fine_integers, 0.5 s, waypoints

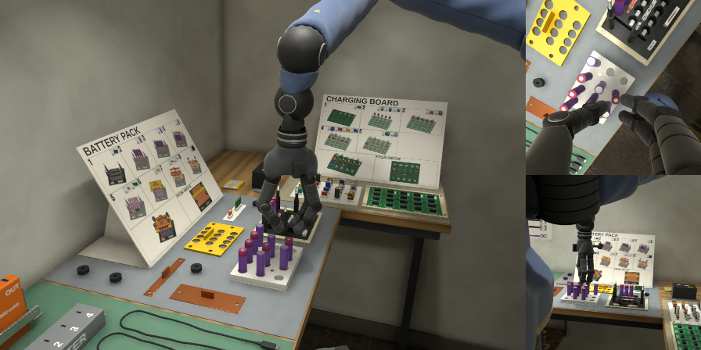R 637 -162 909, 1 1 -100, -87 -49 -1, 18, tips 0 -20 177, 15 19 178, -15 20 178. Base. Camera 459 615 1320, 27 -90 -35, -96 -30 1
63725,-16228,90945,-26999,15877,-93,1752,0,-2044,17704,1517,1936,17846,-1517,1979,17806,0,0,0

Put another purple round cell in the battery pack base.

63811,-16380,87602,-27000,15878,-94,1805,0,-1986,17715,1517,2009,17846,-1517,2026,17803,-2,1,-2
